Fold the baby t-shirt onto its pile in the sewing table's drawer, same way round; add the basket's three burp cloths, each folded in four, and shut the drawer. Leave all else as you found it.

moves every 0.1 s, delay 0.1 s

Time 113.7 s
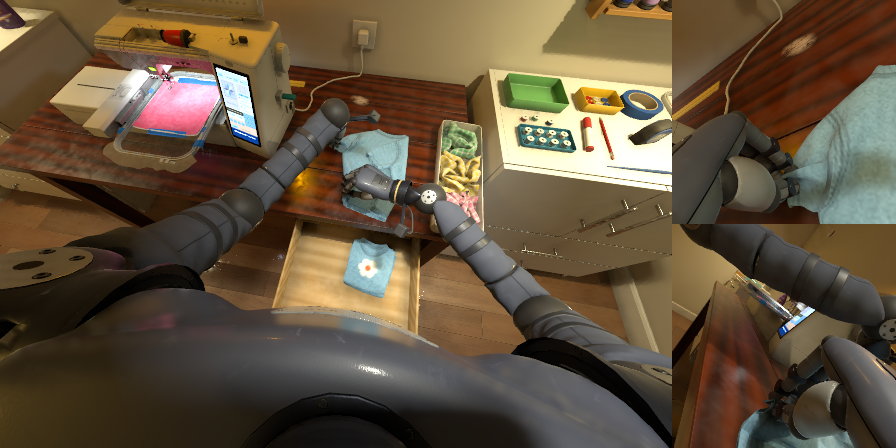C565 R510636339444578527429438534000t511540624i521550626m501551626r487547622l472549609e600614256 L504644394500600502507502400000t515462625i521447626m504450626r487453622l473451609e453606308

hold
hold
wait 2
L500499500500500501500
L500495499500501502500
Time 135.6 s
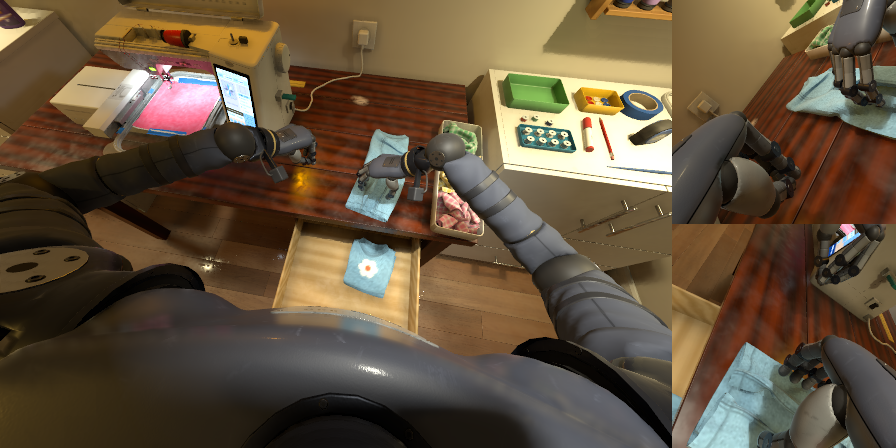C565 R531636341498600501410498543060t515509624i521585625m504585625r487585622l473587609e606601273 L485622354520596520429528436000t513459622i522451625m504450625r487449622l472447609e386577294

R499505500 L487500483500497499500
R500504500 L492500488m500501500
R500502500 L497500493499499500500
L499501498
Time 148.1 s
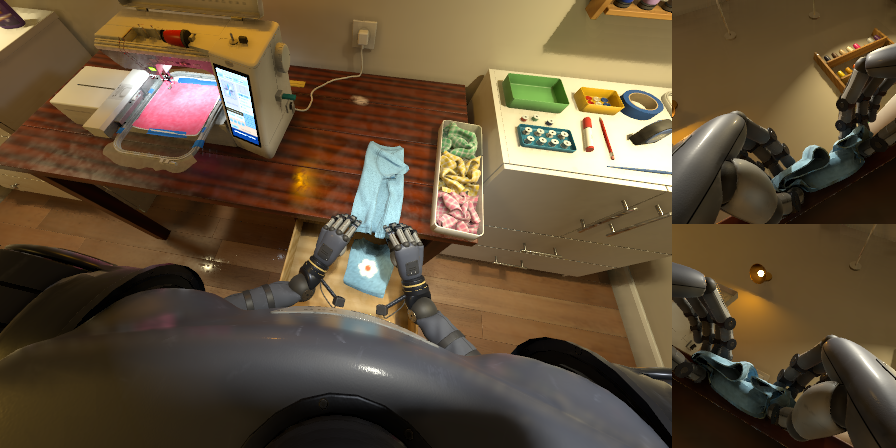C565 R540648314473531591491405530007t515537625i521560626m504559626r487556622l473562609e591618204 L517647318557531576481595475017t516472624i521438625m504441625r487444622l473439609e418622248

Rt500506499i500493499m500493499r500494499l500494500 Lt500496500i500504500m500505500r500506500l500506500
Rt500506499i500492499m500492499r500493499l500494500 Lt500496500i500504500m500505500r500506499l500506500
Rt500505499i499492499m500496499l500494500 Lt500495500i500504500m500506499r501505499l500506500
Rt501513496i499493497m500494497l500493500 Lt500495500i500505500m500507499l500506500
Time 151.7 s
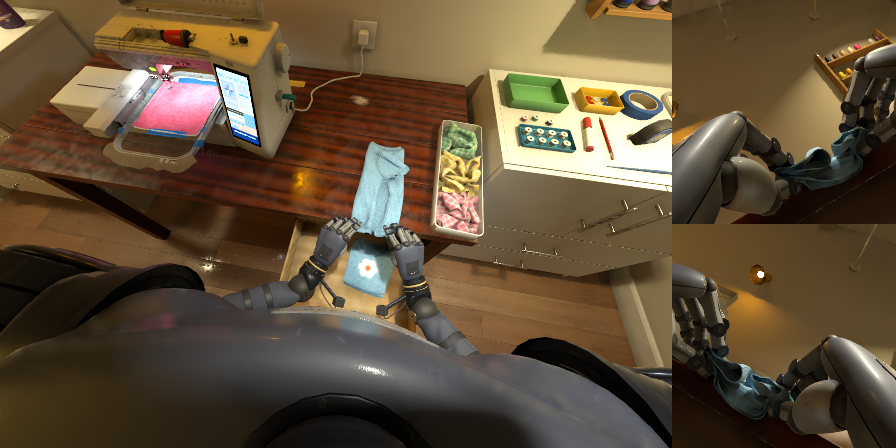C565 R540646314473531591491405530002t515539625i521557627m501555627r488547621l472549609e591618203 L517646318557531576481595475001t516463625i522447627m508447627r489457619l472451610e417622249

Le494495526
Le495495527
Le497495527
Le498494526
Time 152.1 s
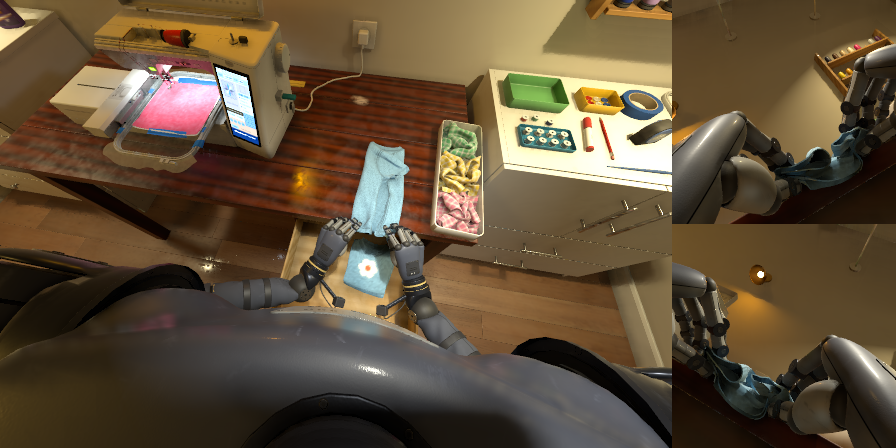C565 R540646314473531591491405530002t515539625i521557627m501555627r488547621l472549609e591618203 L517646318557531576481595475001t516463625i522447627m508447627r489457619l472451610e414620261

R500498500498500500500 L500498501498500501500
R500496500497500501500 L501496501497500501500
R501493500495500502500 L500493500495500501500
R501490501493500502500 L500491501493500501500
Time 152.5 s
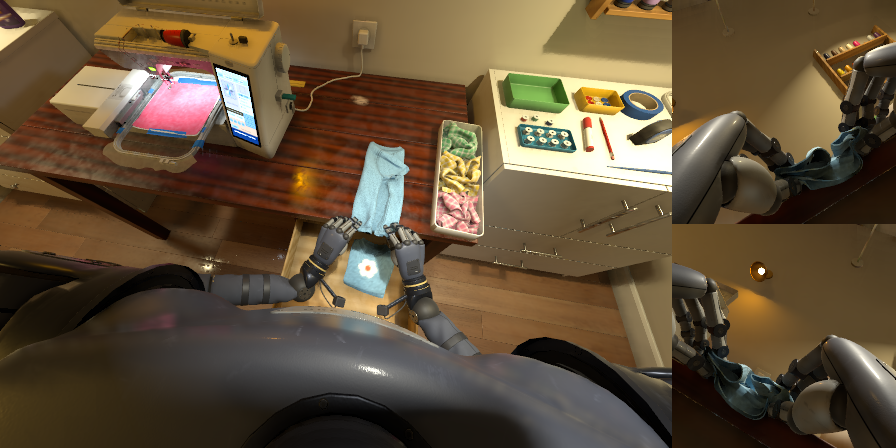C565 R540645314472534590491406533002t515539626i521557627m501555627r488545621l472549609e591617202 L517645318557534575480594472001t516463625i522447627m508448627r489457619l472451610e413618267

R501487502491500501500 L501488502491500502500
R501485504489500502500 L501486503489500502500
R501484504488500502500 L500484504488500502500
R502484504488500502500 L501484504488500502500
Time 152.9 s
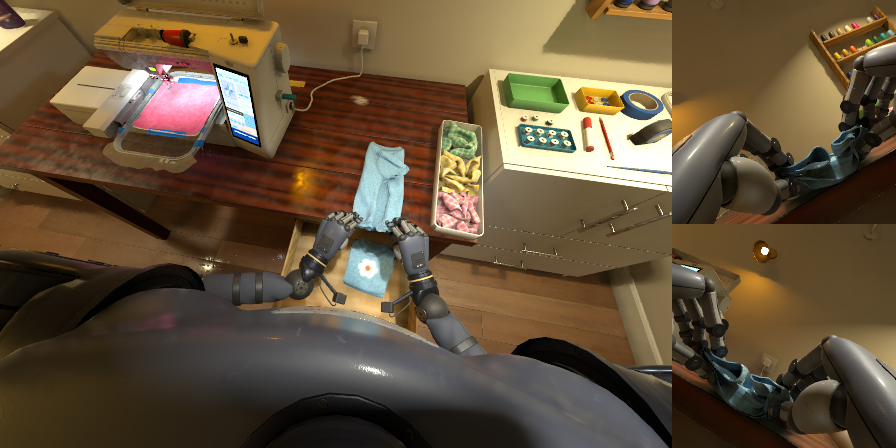C565 R541640315471547583494412547002t515539626i521556627m501555626r489543620l472549609e591615197 L517640319556547568478588458001t516463625i522447626m508448627r489457619l472451610e409617265

R502484505488501502500 L501485504488500503500
R502485506488501503500 L501485505488500503500
R502485506488500503500 L501485507488500502500
R502485508488500502500 L502485509488500502500
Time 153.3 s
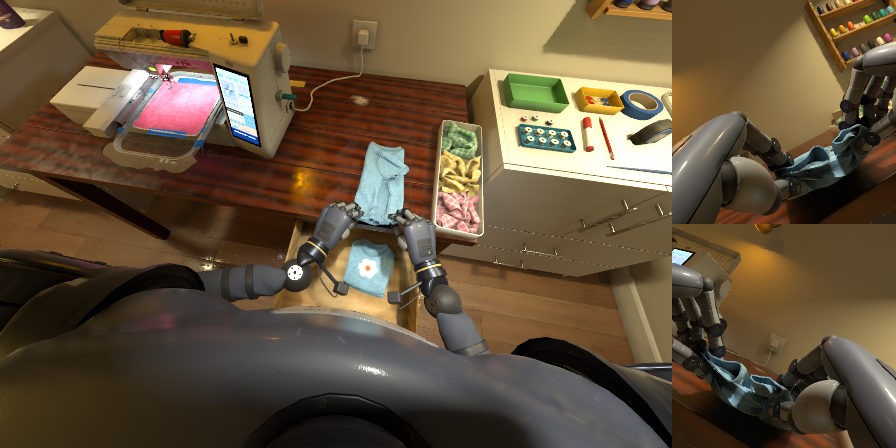C565 R541633317470561573497422563002t515539626i521556627m501554626r489543620l472549609e583615192 L518633321554561558475578442001t516463625i522447626m508448627r489457619l472451610e407615264

R503486509488500502500 L502486509488500502500
R503487509488500502500 L502487510488500502500
R503488510488500502500e471512518 L502487511488500502500
R503488511488500502500e484513525 L502487511487500502500
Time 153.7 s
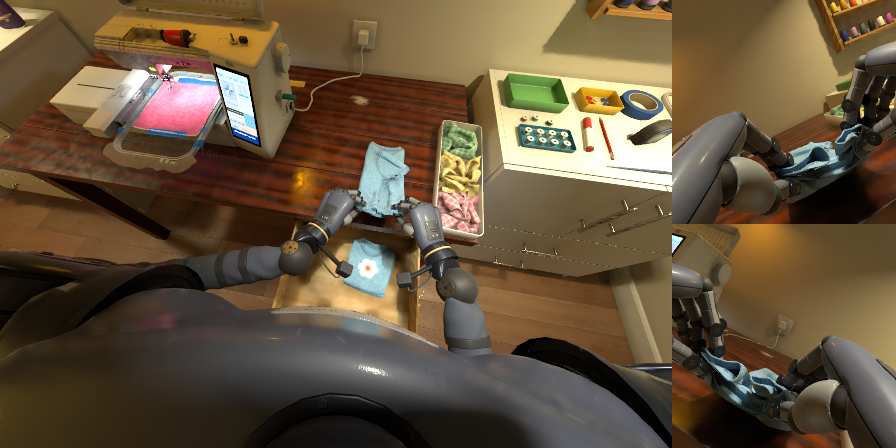C565 R542628321467572561499435576002t515538626i521556627m501554626r489543620l472549609e567620194 L519627325552572546473565429001t516463625i522447626m508448627r489457619l472451610e407614270

R503488512487500502500e496512530 L503488512487500503500
R504488513487500502500e504511534 L503489513488500503500
R504488514488500502500e512511537 L503489514488500502500
R504489514488500502500e518509540 L503489515488500502500
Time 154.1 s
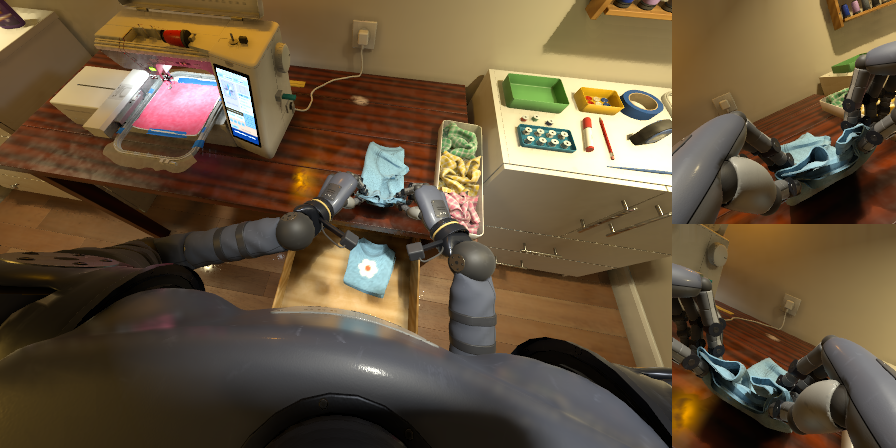C565 R544623326465581547501451587002t514538626i521555627m501554626r489543620l472549609e564625206 L520623330549581531471550418001t516463625i522447626m508448627r489457619l472451610e409611282

R504490515488500502500e522506543 L504490515488500503500
R504491517488500502500e525503545 L504491516487500503500
R505492518487500502500m503487494e526499546 L504491518487500502500
R505492518487500502500e520496545 L503492519488500502500
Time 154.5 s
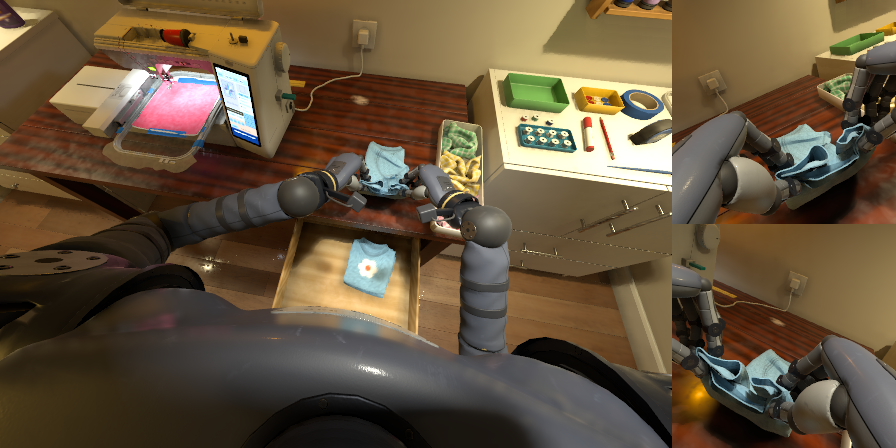C565 R545618332462587531502468595001t514538626i521555626m502554626r489543620l472549609e573628225 L521618336547587515469532410001t516463625i522447626m508448627r489457619l472451610e413606294

R505493519488500503500e518493543 L503493519488500503500
R505494520488500502500e521490542 L504494519488500503500
R506496521488500502500e517489541 L505495521488500502500
R506497522488500502500 L504497523488500502500
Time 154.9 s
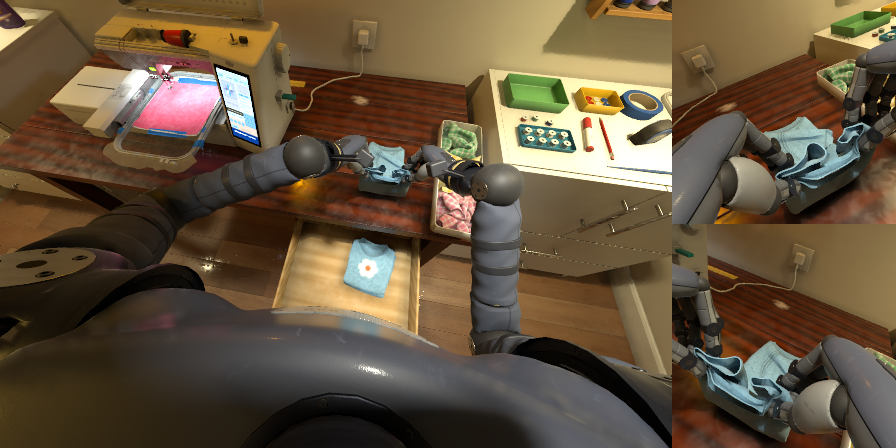C565 R547616340459590514503486599001t514538626i521555627m502554626r489543620l472549609e582625245 L523616344543590499469514406001t515463625i522447626m508448627r489457619l472451610e417600304

R505497523488500502500 L504498523488500502500
R505498524488500502500 L504498525488500502500
R507501525488500502500 L505501526488500503500
R507504527488500502500e506482532 L506504527488500503500
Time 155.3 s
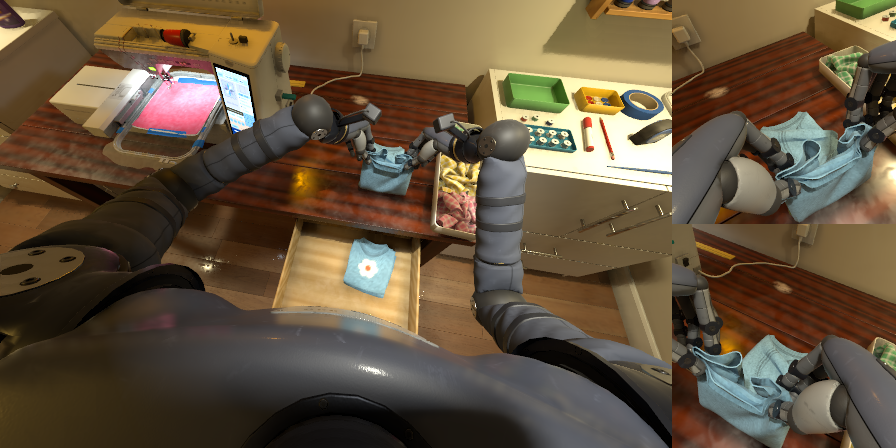C565 R550615350456590497503505600001t515538626i521555627m502554626r489543620l472549609e584619262 L525615354540590482468495405001t515463625i522448626m508448627r489457619l472451610e423595312

R507506528489500502500e511479530 L506506527488500502500
R507507528489500502500e507479528 L505507528489500502500
R506510527490500502500 L505511528490500502500
R505514526491500502500e500481525 L505514527490499502500
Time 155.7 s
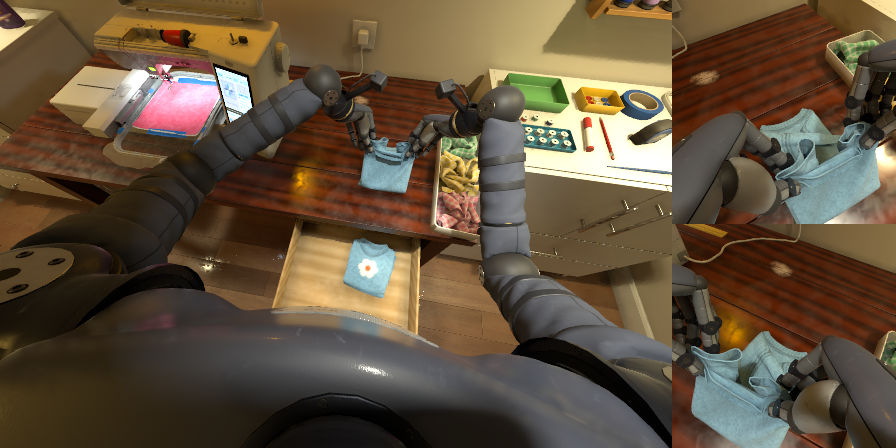C565 R552618362453586480502523597000t516540625i521556627m502553626r489543620l472549609e587610276 L527618366537586465468477408001t515463625i522448626m508448627r489457619l472451610e432591318

R505517525492501501500e504480522 L505517525492499502500
R505519523493501501500e502481520 L505519523494500501500
R504521521495500501500t504540478e501483517 L504521520495500501500
R503523518496500501500e500485515 L503523518495500501500e522493505
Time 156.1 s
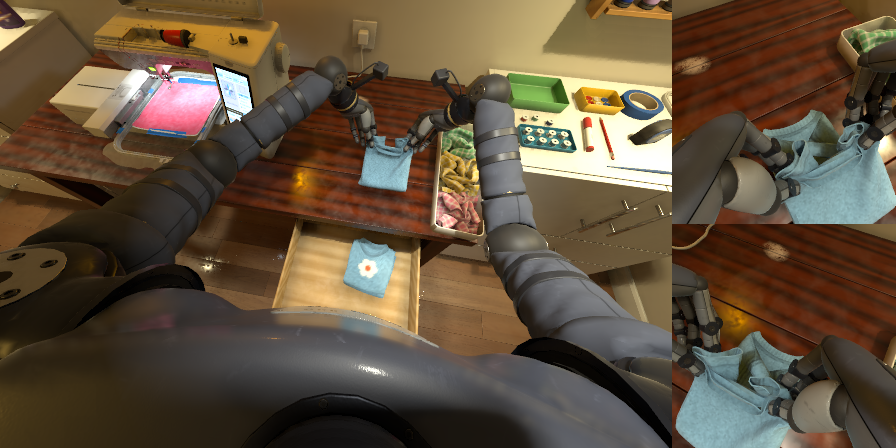C565 R554626372451582470502536593000t516541625i521557627m502553626r489543620l472549609e587601287 L529626376536582455469465412001t515463625i522448626m508448627r489457619l472451610e443588322

R504522514497501500500e497489511 L503522514497499501500e518493504
R503520510 L502519510499499501500
R502515507500500500500 L501515507
R500511504499500500500 L501511504499500500500
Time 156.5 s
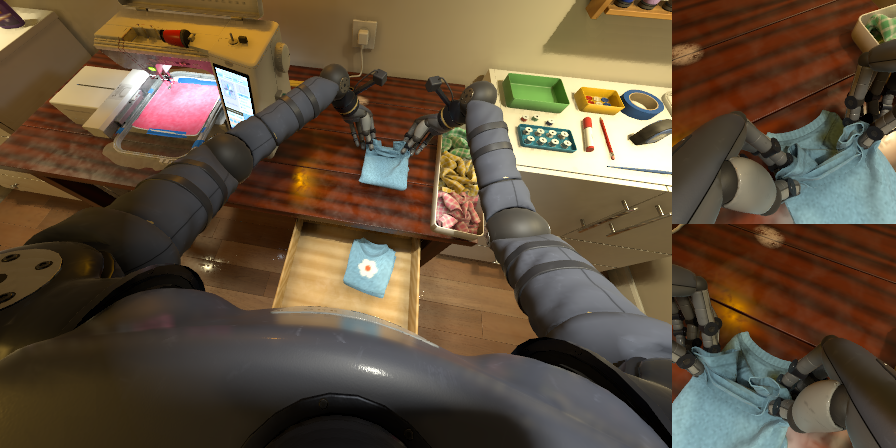C565 R555635378450580466502540592000t516541625i521557627m502553626r489543620l472549609e585596292 L531635382535580451470460413001t515463625i522448626m508448627r489457619l472451610e452585324

R500506502 L500506502
hold
hold
hold
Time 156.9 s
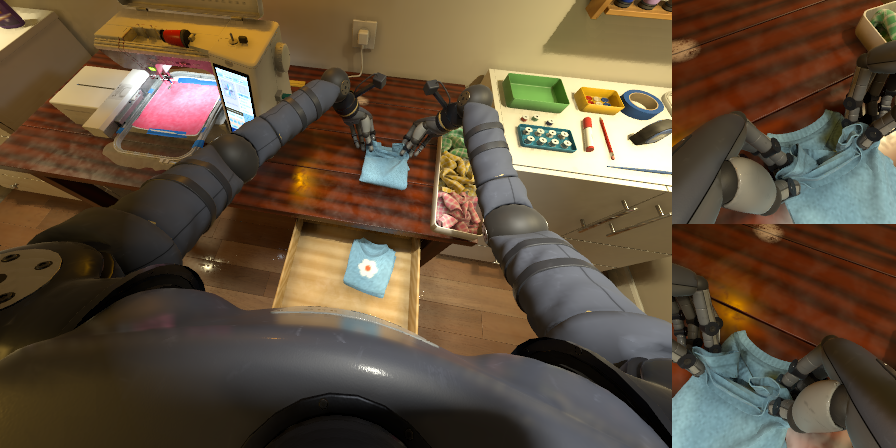C565 R555638379450580466502540591000t516541625i521557627m502553626r489543620l472549609e584595293 L531637383535580450470460414001t515463625i522448626m508448627r489457619l472451610e455585324

R500500501502500500500t504539479 L500501501502500500500t505461480i497523489m497515492r500499500
R500500502503500499500t502526487i499485493m502496496r499507501l499506501 L500501502503500500500t503474488i498513494m497508495r499492502l499495500
R501500502503500499500t500501497i500502498m502508499r498520503l498515501 L501500501503500499500t501497497i499494499m497493498r498480503l498483501
R501500501503500500500t499484500i500511499m501515500r499523502l499520500 L501499501503500499500t500512500i500485500m498484499r499476503l499481501
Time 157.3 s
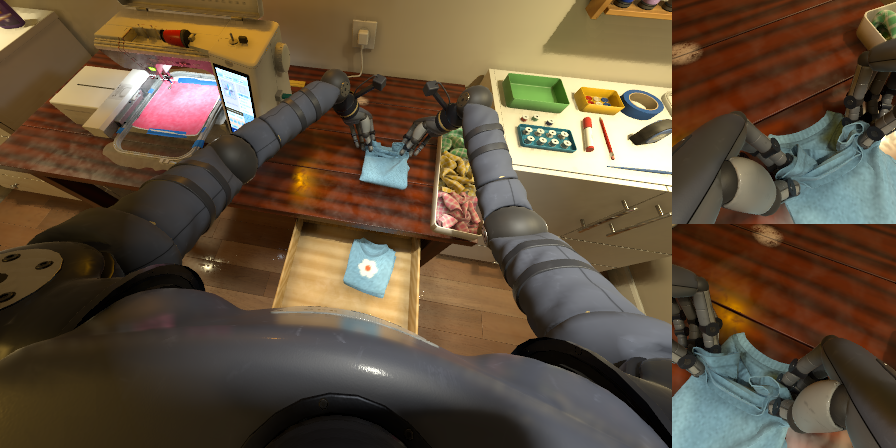C565 R556638379451581468502538593000t516541625i521558627m503554626r488547620l472553610e584596293 L531638383535581453470462412001t515463625i522447626m506447627r488452620l472448610e454586323

R500500501504500500500t499482500i499512499m501514500r500516501l501513499 L500500502504500500500t500514500i499483500m499485499r500485501l501486500
R500500501504500499500t499483500i499511499m501510500r500509499l501506499 L501500502504500500500t500514500i499487499m499489499r500491499l501494499
Rt499494500i500504500m501503500l501504499 Lt500505500i500496499m499496500r500496499l502496499
Rt500499500r500503500 Lm500499500l501497499
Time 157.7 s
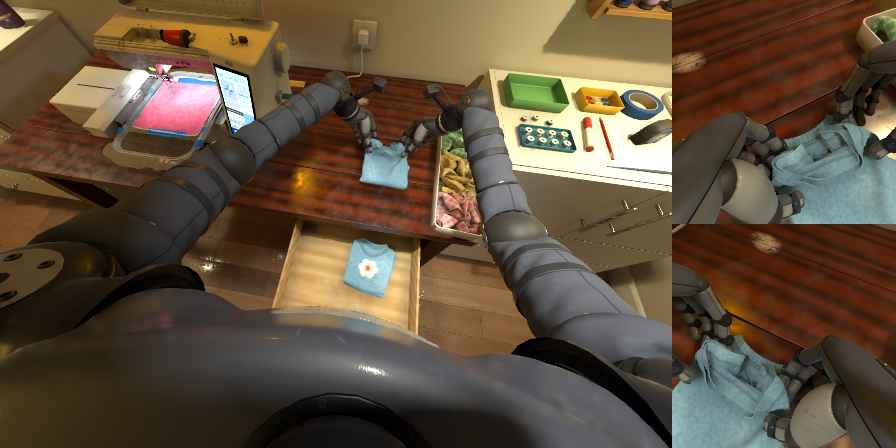C565 R556638380452583472502533594031t515523624i521570625m504570625r487568621l472569609e585598291 L531638384536583457469467411031t515476624i521430625m504431625r487432622l472431610e453587323

Rt500501500i500499500 Lt500499500
Rt500501500 Lt500499500
Ri500499500
hold
R499500501
R499500503502500500500 L500500502502500499500
R499499504505500499500 L501500504505500499500
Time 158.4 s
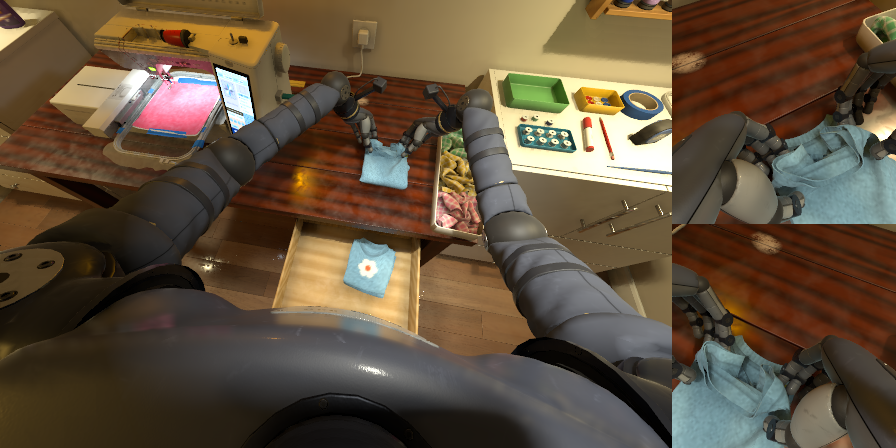C565 R556638380452583472502533594030t515524624i521569625m504569625r487570622l472572609e585598291 L531638384536583457469467411031t515476624i521430625m504430625r487430621l472428609e452587323

R499499506507500499500 L502499506507500498500
R499500509509500498500 L503499508509500498500
R500500512512500498500 L504499511512500498500
R500499513514500498500 L504499513514500497500
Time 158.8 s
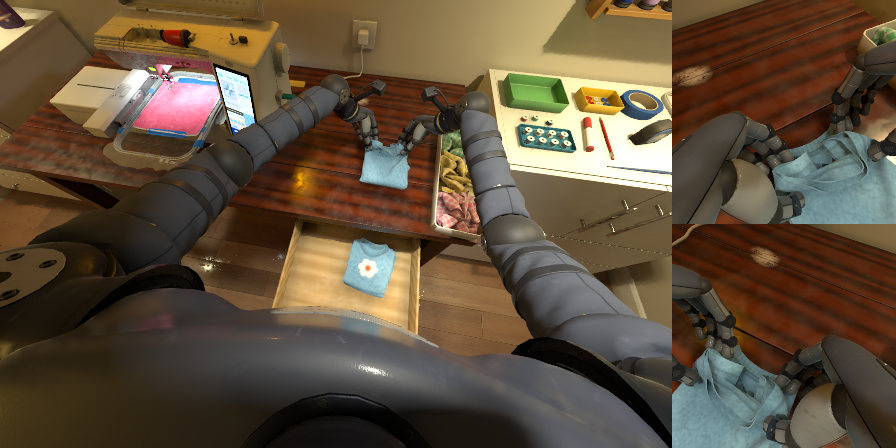C565 R555638384453586481503523597030t515524624i521569625m504569625r487570622l472572609e585599290 L532638387538586466469477408031t515476624i521430625m504430625r487430621l472428609e451588322

R502499515515501497500 L503499515515500497500
R503499516515500497500 L503500516515500497500
R502499514515500497500 L502499513515500497500
R503498509515500497500 L500497510515499497500
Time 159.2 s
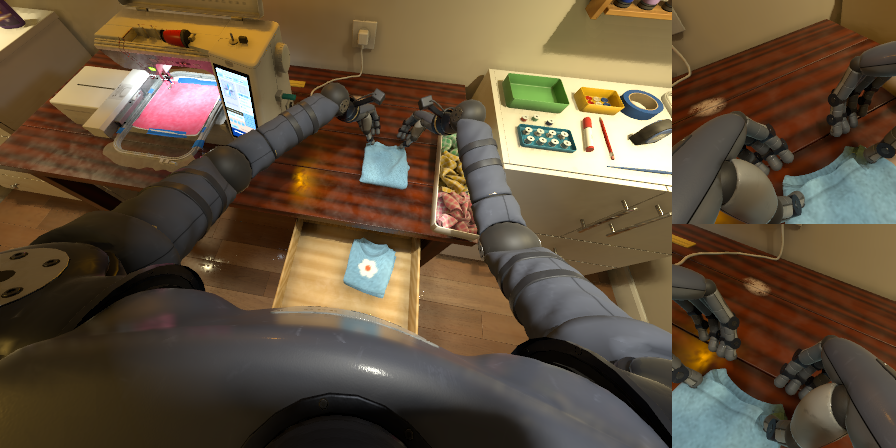C565 R556637391457590501503501600030t515524624i521569625m504569625r487570622l472572609e584602287 L534638395541590485468499405031t515476624i521430625m504430625r487430621l472428609e450590321

R508488501512500498500 L492488505512499498500
R514478495509500499500 L484479501509500498500
R516477492507499498500 L479477499507501499500e471497499
R515480491504497497500 L477480497505502502500
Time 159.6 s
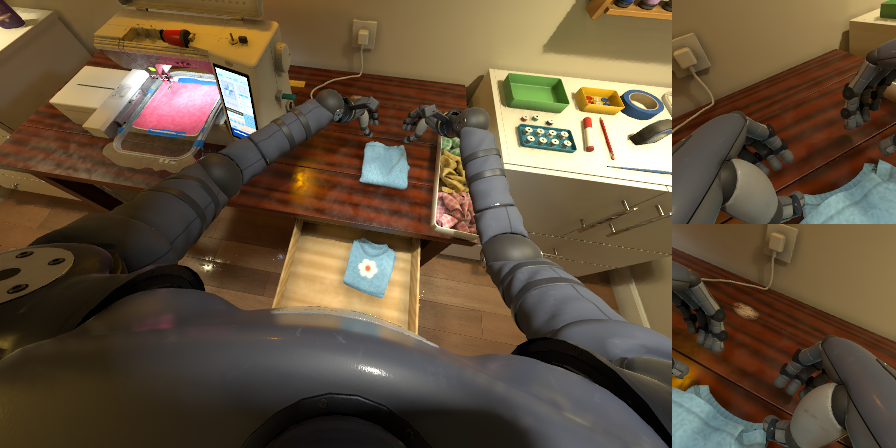C565 R560632393460590518503482598030t515524624i521569625m504569625r487570622l472572609e587605282 L531632398544590503469518407030t515476624i521430625m504430625r487430621l472428609e443593319

R514484489501494494500 L476484495502504506500
R512488486498491491500 L475488491500506509500
R509491483497489490500 L475490486500507509500
R507491480497490491500 L476491482500506509500
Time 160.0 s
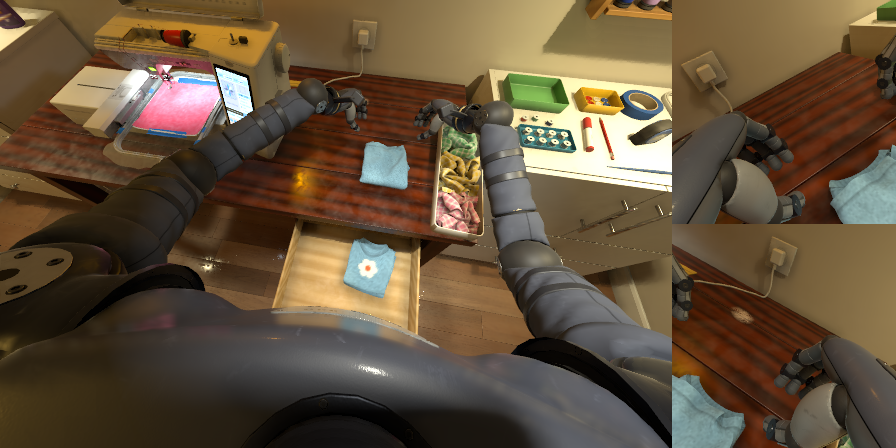C565 R566625388467593517492480598030t515524624i521569625m504569625r487570622l472572609e594604279 L520625396537593505462520410030t515476624i521430625m504430625r487430621l472428609e431589319

R505493478497491492500 L478493478500506509500
R504495477498491492500 L479494476499506509500
R503496477498491493500 L480496475499505508500
R501496477498492493500 L482496475500504507500
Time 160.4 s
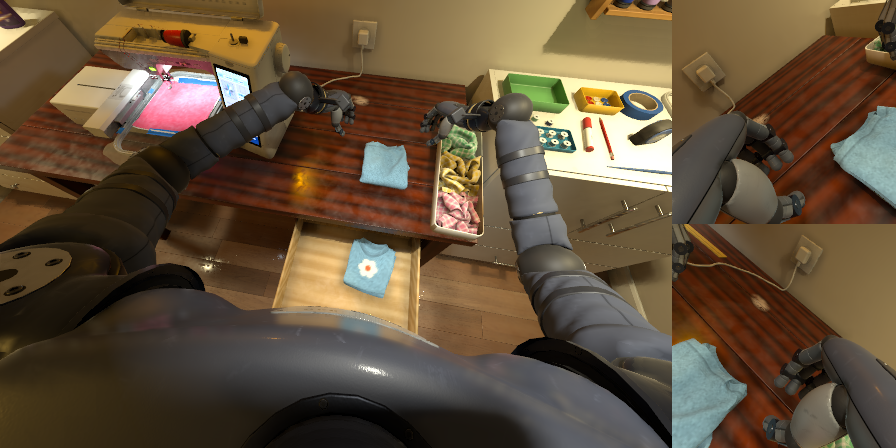C565 R570622378478597510476485596030t515524624i521569625m504569625r487570622l472572609e601602276 L509622386524597502452514414030t515476624i521430625m504430625r487430621l472428609e420586317

R500496477498493493500 L482498473500504507500
R500497476497493494500 L483498473499505507500
R499498475497493495500 L484498472499504506500
R498498476498494495500 L485498472500504506500e481492493
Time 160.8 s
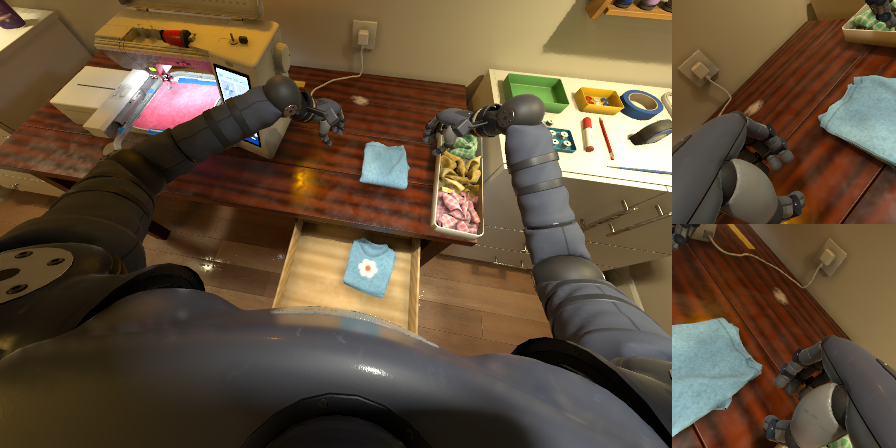C565 R570621368487599505464491593030t515524624i521569625m504569625r487570622l472572609e606602272 L501621374514599501445508417030t515476624i521430625m504430625r487430621l472428609e411584313

R497499476499494494500 L486499471500504506500
R496499476498494495500 L487499472499504506500
R496499479498495496500 L488499475499503505500
R497500483499496496500 L491499479499502504500
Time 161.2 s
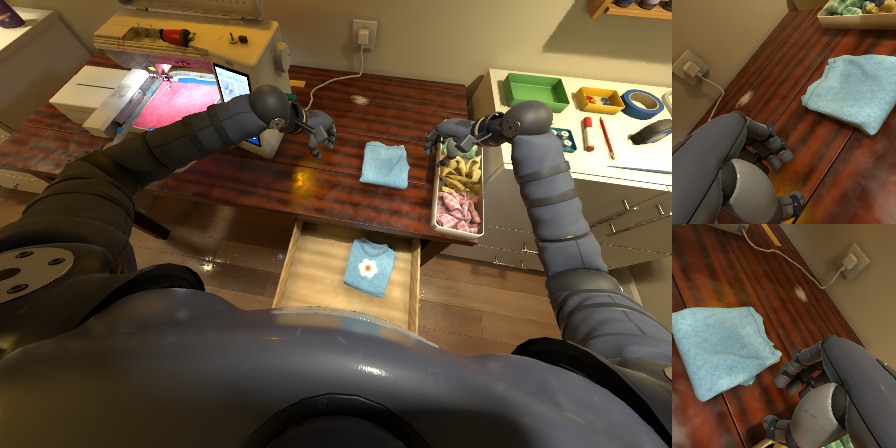C565 R569620357496600502455496589030t515524624i521569625m504569625r487570622l472572609e611602266 L494620362505600501440503420030t515476624i521430625m504430625r487430621l472428609e403581310

R498500487499497497500 L494500484499502503500
R498500491499498499500 L495500489
R499500496 L497500495500501501500
hold
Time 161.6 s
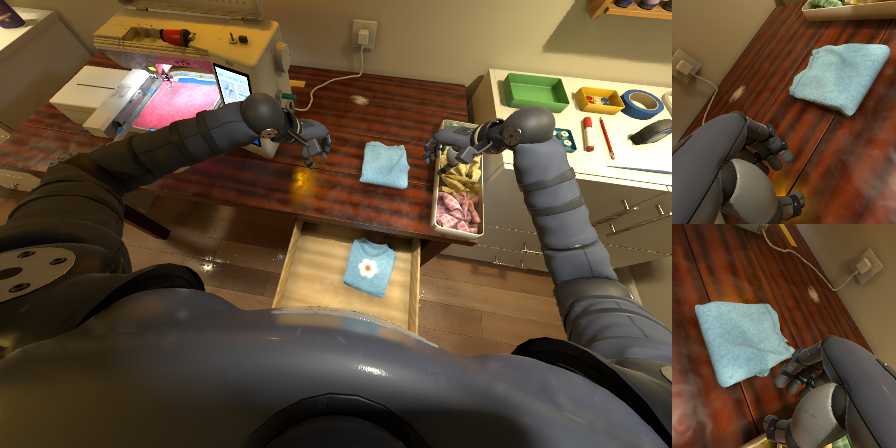C565 R568620351500600500450499587030t515524624i521569625m504569625r487570622l472572609e613602264 L491620354500600500437500422030t515476624i521430625m504430625r487430621l472428609e399580307

hold
hold
R501500496501501500500t500496500i500504500m500504500r500504500l500504500 L506500502500502500500t500505500i500495500m500495500r500495500l500495500
R502500491502502500500t500488500i500513500m500512500r500512500l501510500 L513501504500504500500t500513500i500487500m500487500r500487500l500486500
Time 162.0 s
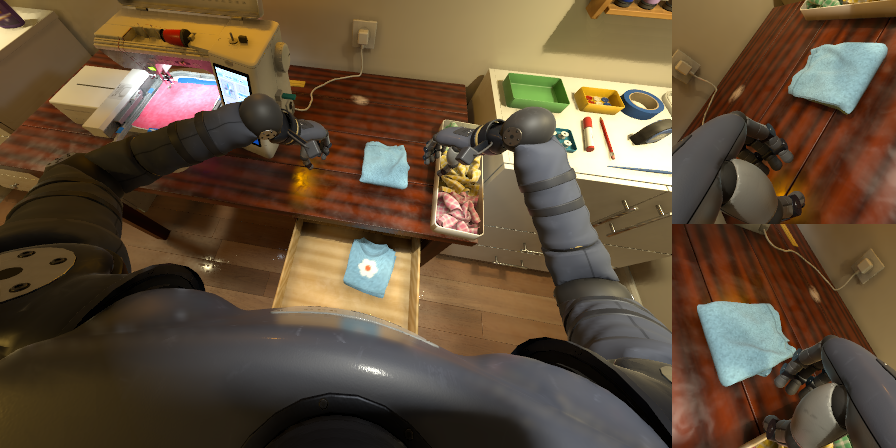C565 R568620350500600500450500587030t515524624i521569625m504569625r487570622l472572609e613602263 L490620354500600500437500422030t515476624i521430625m504430625r487430621l472428609e399580307

R504500487504502501500 L521502505500506500500t500514500i500487500m500486500r500487500l500486500
R505500483505503503500 L527502507500508500500m500491500r500491500
R506500477506505503500i500502500l499504500 L534503510500512500500
R506500473507506503500r500501500l499503500 L538504512500514500500
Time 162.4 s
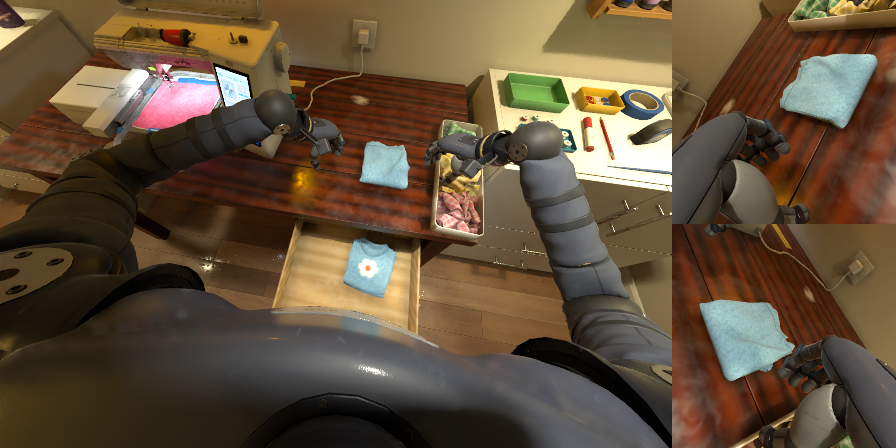C565 R570620345498600506453494588053t515513624i521582626m504581626r487581622l473581609e616603255 L499621356500600500430500428057t515489624i521417625m504416625r487417622l472414609e407582312

R505501471508506504500 L538505512500514500500
R503501471508505504500 L537504512501515499500e532498516
R501500472508505503500 L533505510501515499500
R499500473508506503500 L529506509500514500500
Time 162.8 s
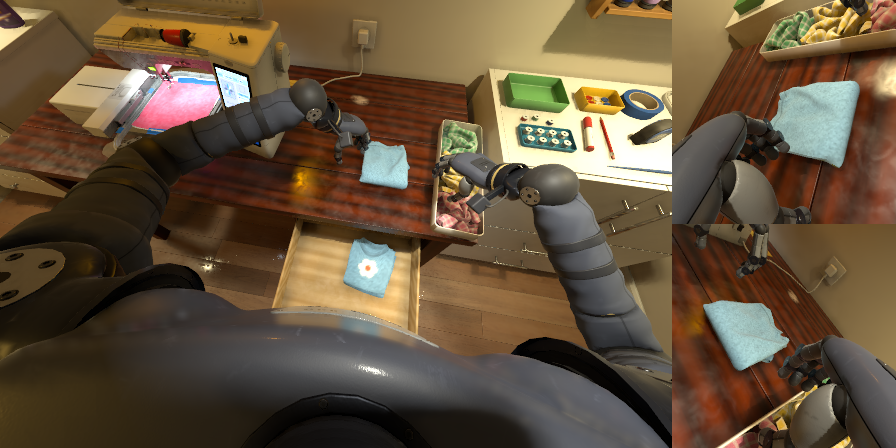C565 R572620333493598518462481591055t515512624i521582626m504581625r487582622l472584609e620604236 L516623362500600500416500446059t515491624i521416625m504416625r487416622l472413609e421582320

R497501473509506504500 L526506509500512500500
R495502474511506504500 L524506508500510499500
R494504474512505503500 L522507507501508499500
R493505474513505503500 L520508507501506500500
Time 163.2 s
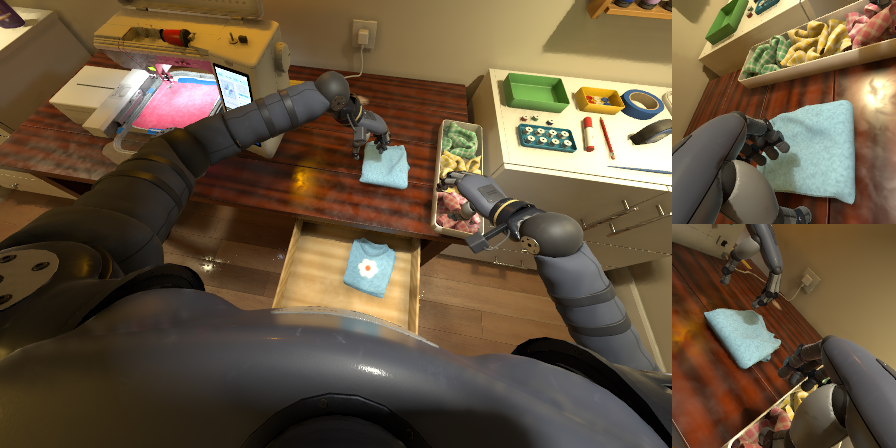C565 R571620322490594533472465590055t515512624i521582626m504581625r487582622l472584609e617604215 L528626366500600499407499463060t515491624i521416625m504416625r487416622l472413609e434582324

R492507474514506503500 L518508506500505500500
R492509475514506503500 L517508506500505499500
R491511475513505502500 L515509506501505499500
R489512476513505502500 L513509505501505500500
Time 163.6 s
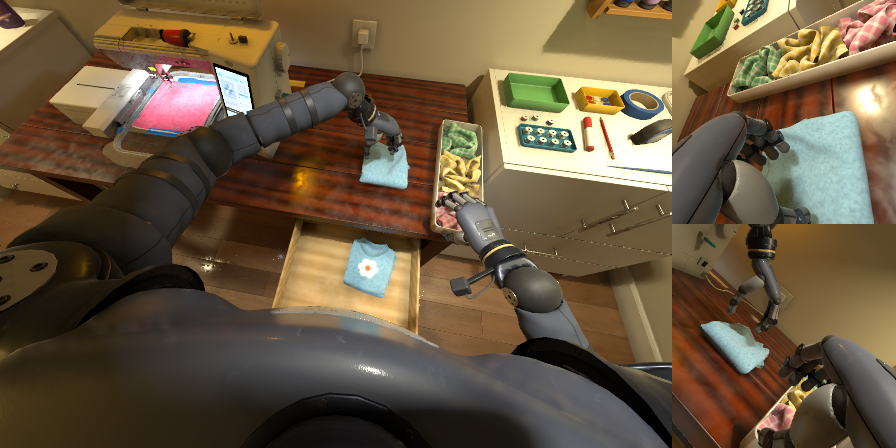C565 R568622311489584553482446582055t515512624i521582626m504581625r487582622l472584609e602605190 L536629369500600499404500472060t515491624i521416625m504416625r487416622l472413609e444582325

R489510480512505503500 L510508503500505500500
R491509484509504502500 L507507503500504500500
R493507488507503502500 L505506502500503500500
R494505492505502501500 L503504501500502500500
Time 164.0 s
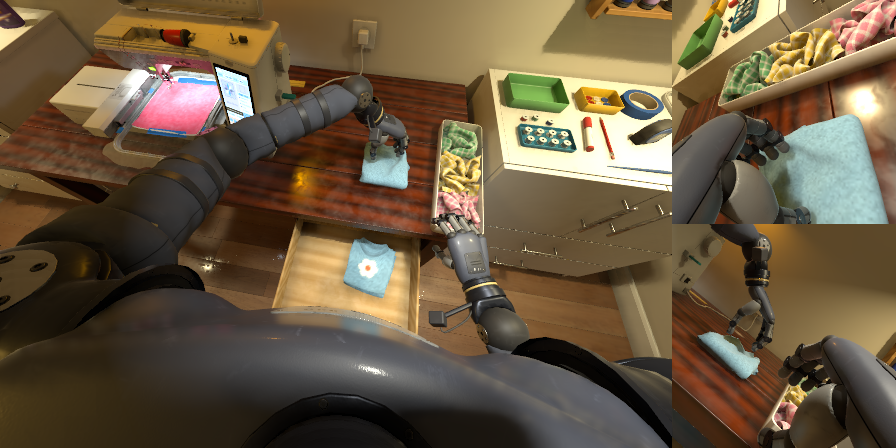C565 R564626302491573568489432572055t515512624i521582626m504581625r487582622l472584609e585601174 L541633371500600500402500479060t515491624i521416625m504416625r487416622l472413609e451583325

R496502496 L501502501
R499501499
hold
hold
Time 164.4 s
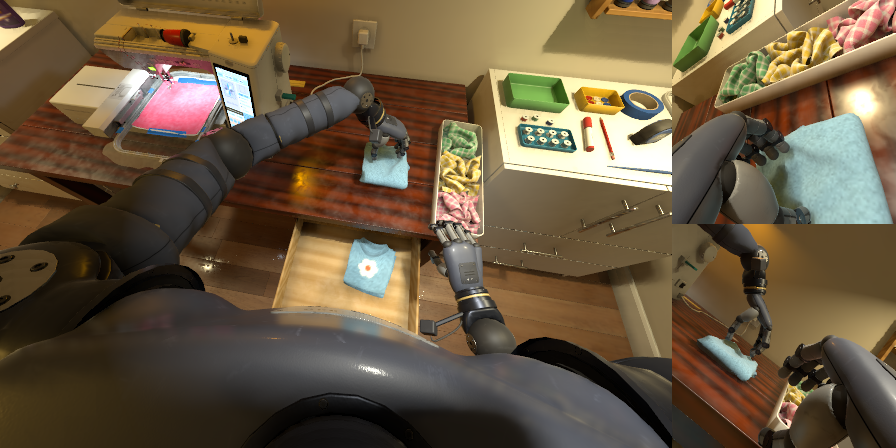C565 R562628300492570571491428569055t515512624i521582626m504581625r487582622l472584609e580600172 L542634371500600500402500481060t515491624i521416625m504416625r487416622l472413609e452583325

R500500500
hold
hold
L500504500
L501508499
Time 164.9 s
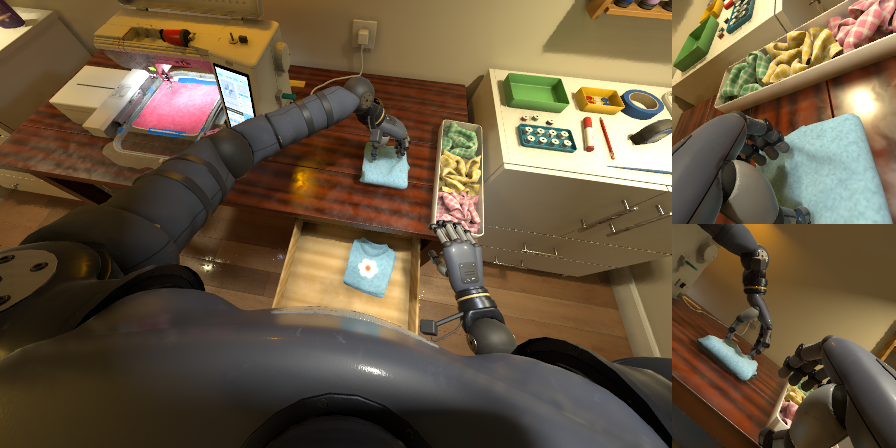C565 R562628300492570571491429569055t515512624i521582626m504581625r487582622l472584609e581600172 L542634371500600500402500481060t515491624i521416625m504416625r487416622l472413609e452583325

L502509499
L501509500
L500510500
L501509500
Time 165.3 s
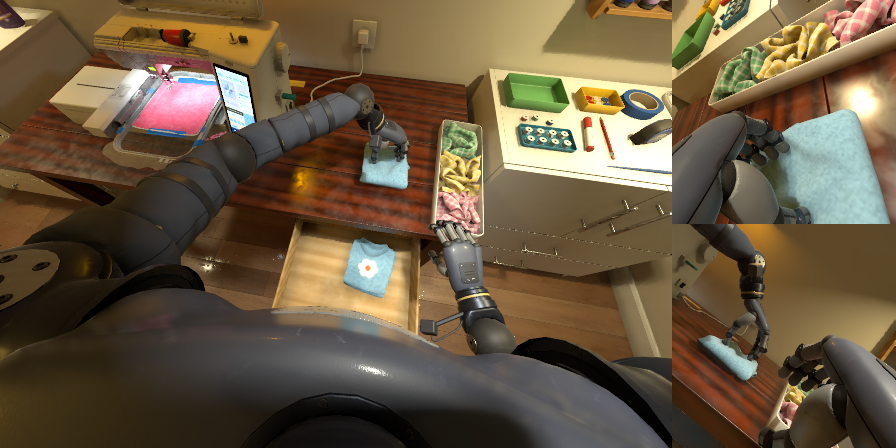C565 R562628300492570571491429569055t515512624i521582626m504581625r487582622l472584609e580600172 L542639371500600500402500481060t515491624i521416625m504416625r487416622l472413609e453585324

L501505500
hold
hold
L499500497
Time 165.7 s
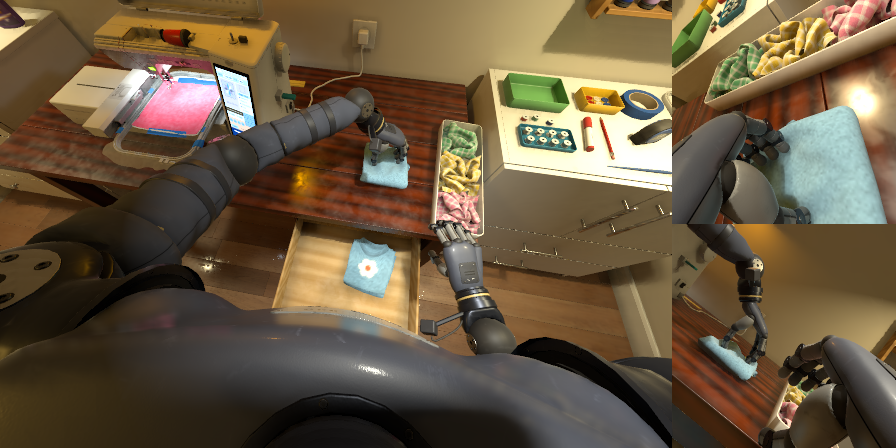C565 R562628300492570571491429569055t515512624i521582626m504581625r487582622l472584609e581600172 L543640371500600500402500481060t515491624i521416625m504416625r487416622l472413609e454586324

L499500494
L498500491
L497500488
L497500485e487501499
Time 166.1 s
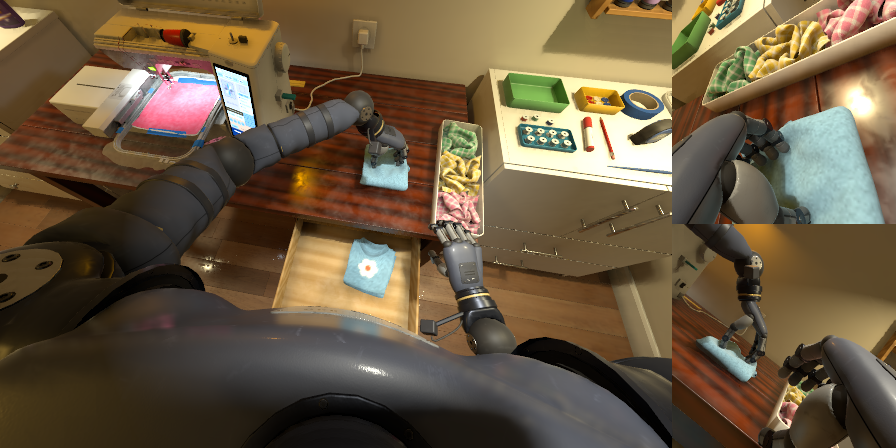C565 R562628300492570571491429569055t515512624i521582626m504581625r487582622l472584609e581600172 L542640368500600500402500481060t515491624i521416625m504416625r487416622l472413609e452586323

L497500482
L496500482
L496500481
L496500481
